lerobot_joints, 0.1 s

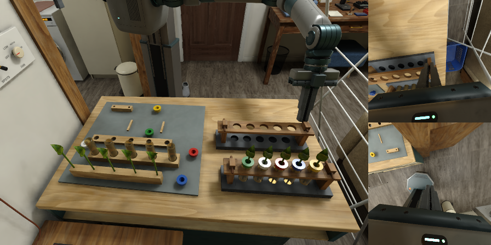R joints 127 38 -85 127 129 -93 92, 373 -141 1259, 0 0 -100, 0 -100 0, 2. L joints 81 103 -91 77 97 -61 -7, 369 877 975, 32 12 -94, -35 94 0, 6. Torso joints 748. Base. Camera 998 744 1485, -62 -33 -71, -43 90 -5
{"right_j1.pos": 126.5, "right_j2.pos": 38.2, "right_j3.pos": -85.3, "right_j4.pos": 127.5, "right_j5.pos": 129.5, "right_j6.pos": -93.4, "right_j7.pos": 91.8, "right_grip.pos": 2, "left_j1.pos": 80.9, "left_j2.pos": 103.4, "left_j3.pos": -91.3, "left_j4.pos": 76.9, "left_j5.pos": 96.6, "left_j6.pos": -60.7, "left_j7.pos": -7.1, "left_grip.pos": 5, "t1.pos": 748.3, "forward.pos": 0.0, "left.pos": 0.0, "turn_left.pos": 0.0}

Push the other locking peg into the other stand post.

{"right_j1.pos": 126.6, "right_j2.pos": 38.2, "right_j3.pos": -85.3, "right_j4.pos": 127.5, "right_j5.pos": 129.5, "right_j6.pos": -93.4, "right_j7.pos": 91.9, "right_grip.pos": 5, "left_j1.pos": 80.9, "left_j2.pos": 103.8, "left_j3.pos": -91.6, "left_j4.pos": 77.2, "left_j5.pos": 96.9, "left_j6.pos": -60.4, "left_j7.pos": -7.5, "left_grip.pos": 0, "t1.pos": 748.3, "forward.pos": 0.0, "left.pos": -0.2, "turn_left.pos": 0.0}
